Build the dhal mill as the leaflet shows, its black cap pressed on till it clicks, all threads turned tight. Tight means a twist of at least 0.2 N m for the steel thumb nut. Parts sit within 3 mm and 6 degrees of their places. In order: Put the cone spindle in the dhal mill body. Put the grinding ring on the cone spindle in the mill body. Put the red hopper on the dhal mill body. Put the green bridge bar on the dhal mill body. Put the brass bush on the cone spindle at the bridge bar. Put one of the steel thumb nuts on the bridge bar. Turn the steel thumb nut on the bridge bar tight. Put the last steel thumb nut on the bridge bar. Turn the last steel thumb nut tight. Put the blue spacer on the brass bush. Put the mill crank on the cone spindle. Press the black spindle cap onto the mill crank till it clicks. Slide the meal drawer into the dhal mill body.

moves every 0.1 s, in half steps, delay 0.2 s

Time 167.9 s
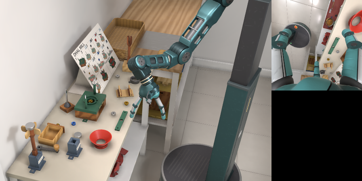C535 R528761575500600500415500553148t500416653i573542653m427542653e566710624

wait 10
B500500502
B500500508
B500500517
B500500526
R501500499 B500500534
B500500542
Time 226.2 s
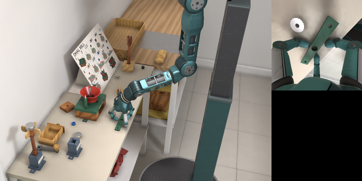C535 R499808608500600500596500474049t500467637i528516637m472516637e575726620

Rt500505500i495497500m504497500
hold
Rt500503500i495497500m505497500
Rt500506500i496497500m504497500
Ri495497500m505497500
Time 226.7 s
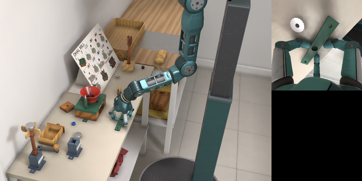C535 R499808608500600500596500474040t500472637i524514637m476514637e574726620

Rt500499500i500500499m505497500
Rt500499499i501500499m505497499
Rm506497499
Rt500504498i496498498m503498497
Rt500509496i490494495m508495494
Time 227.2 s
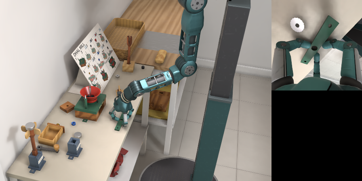C535 R499808608500600500596500474035t500472637i522513637m479512638e575726620

Rt500513493i485491491m513492490
Rt500514493i486492491m514492490
Rt500513493i488493492m513492491
Rt500514493i490494493m511493492
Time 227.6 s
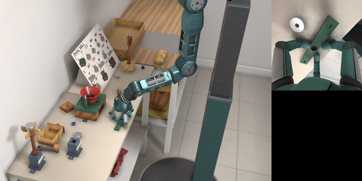C535 R499808608500600500596500474030t500472637i519511635m482510636e575726620

Rm510493492
Ri492494494m509493493
R499498501i492494494m509493493
R499484501i492494494m509492493
R499464501t500515492i492493494m509492493
R491438503i492493494m509492493
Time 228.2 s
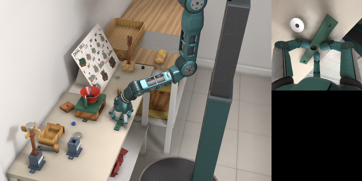C535 R499808608500600500596500474028t500471637i516509634m484509635e575726620

R486416508i493493494m508492493
R471404513i493493493m508491492
R458404520i493492493m508491492
R440408526i493492493m508491492
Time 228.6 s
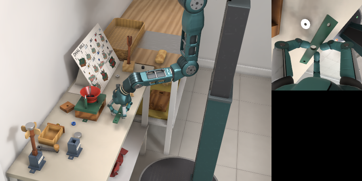C535 R497794609500600500596500474027t500471637i516509635m484509636e577725621

R431416532i493492493m507490492
R422424537i493492493m507490492
R418434538t500515491i494492493m507490492
R417438540i494492493m507490493
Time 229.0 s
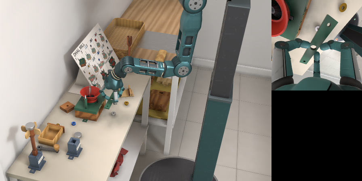C535 R486778614500600500596500474027t500471637i516509635m484509636e568726619

R417440540i494492494m507490493
R421448539i494491494m506490493
R428462535i494491494m506490493
R445492527i495491494m506490493
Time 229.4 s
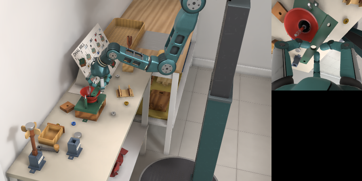C535 R467763623500600500596500474027t500471637i516509635m484509636e550723619

R466522516i495491494m506490493
R487536507i495491494m506489493
R499534501i495491494m505489493
R501522499i495491494m505489494
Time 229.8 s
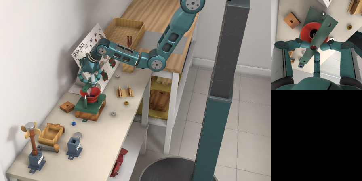C535 R457763628501600500596499474027t500471637i516509635m484509636e538719621

Ri496491494m505489494
R500500500i496491494m505489494
Ri496491495m505489494
Ri496491495m504489494
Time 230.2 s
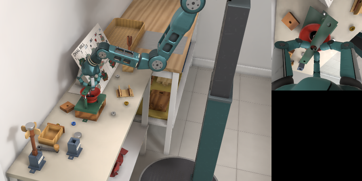C535 R457768628500600500596500474027t500471637i516509635m484509636e539719621

Ri496491495m504489494
Ri496490495m504489494
Ri497490495m504489494
Ri497490495m504489495
Ri497490495m504489495
Ri497490495m504489495
R501502499500498500500i497490495m504489495
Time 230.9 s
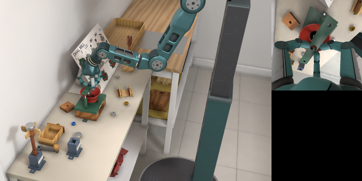C535 R457768628500600500596500474027t500471637i516509635m484509636e539720621

R501506499t500516491i497490495m504489494
R503508500500498497500i497490495m504489494
R503508500i497490495m504489494
R500508500i497490494m504489494
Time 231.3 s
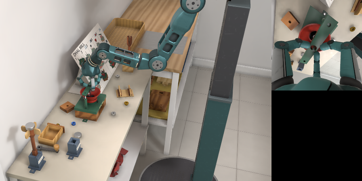C535 R457769628500600500597500474027t500471637i516509635m484509636e539720621

R500510500i497490495m504489494
R500510500i497490495m504489494
R501510499i497490495m504489494
R501508499t500516490i497490495m504489494
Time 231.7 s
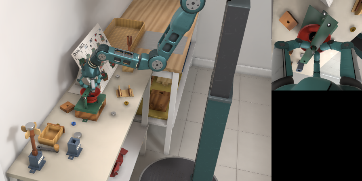C535 R457771628502600500597498475027t500471637i516509635m484509636e539719621

R501508499i497490495m504489494
R500508500i497490495m504489494
R500510500i497490495m504489494
R500508500i497490495m504489494
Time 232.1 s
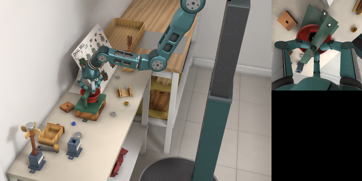C535 R457773628501600500597499475027t500471637i516509635m484509636e539720621

R500508500i498490495m504489494
Ri498490495m504489494
Ri498490495m504489494
Ri498490496m504489495
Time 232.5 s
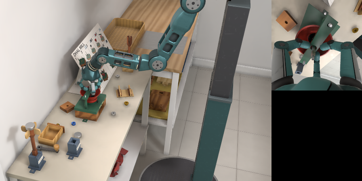C535 R457775628501600500597499475027t500471637i516509634m484509635e539720621

Ri498490496m504489495
Rt500512493i498492497m503492496
Rt500504498i499497499m501497499
R500498500t500500501i501500500m499500500
Rt500499502i501501500m499501500
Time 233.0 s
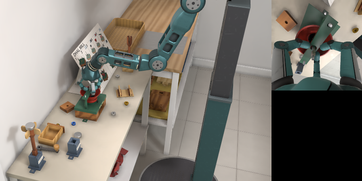C535 R457775628501600500597499475027t500471636i516509634m484509635e539720621

Rt500499503i502501500m498501500
Rt500499503i503502500m497501500
R500498500t500497506i504503500m496502500
R500490500
R500482500t500499502i505503501m495503500
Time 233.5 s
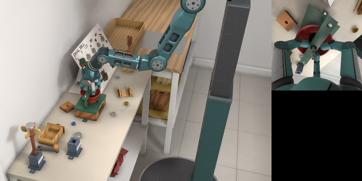C535 R457775628501600500597499475032t500469640i518510634m482510635e539720621

R500472500t500500498i507504502m492505501
R500464500t500499496
R500462500t500499496
R500464500t500501496i502501501m498501501
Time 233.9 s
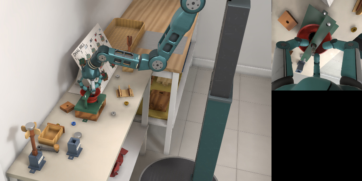C535 R457772628501600500597499475040t500467644i523513635m478513636e539720621

R500478500t500502497
Rt500501498
hold
R500500500
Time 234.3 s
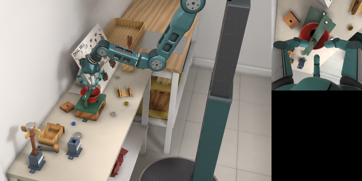C535 R457765628501600500597499475048t500467639i528516637m472516637e538719621

hold
Rt500494506i506503506m494503506
Rt500479513i520511514m481511514
Rt500464515i530517515m470517515
Rt500462509i534520509m466519509
Rt500470502i527516502m473516502
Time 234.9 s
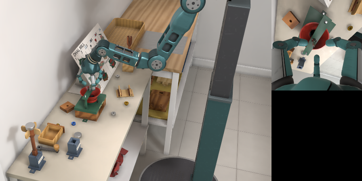C535 R457765628501600500597499475056t500463641i531518641m468518641e538719621

hold
hold
Rt500498499
hold
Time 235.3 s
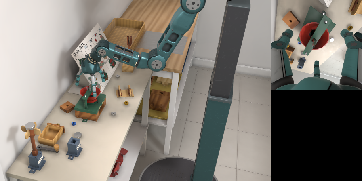C535 R457765628501600500597499475148t500418653i572541653m428541653e538719621

R500496500t500505500i497499500m503498500
R500484500t500513500i493496500m508496500
R504470502500502500500i490494500m510494500
R520462506500508500500t500509499i491495499m509495499
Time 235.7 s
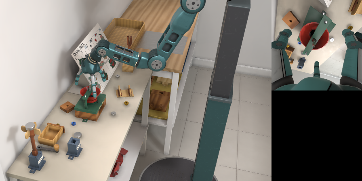C535 R457764628501600500597499475148t500417653i572542653m428542653e538719621

R538464514500514500500t500505500i491495500m509495500
R560484523500524500500t500504500i490494500m509495500
R578510531500532500500t500504500i490494500m510494500
R589534534500536500500t500506500i490494500m509495500
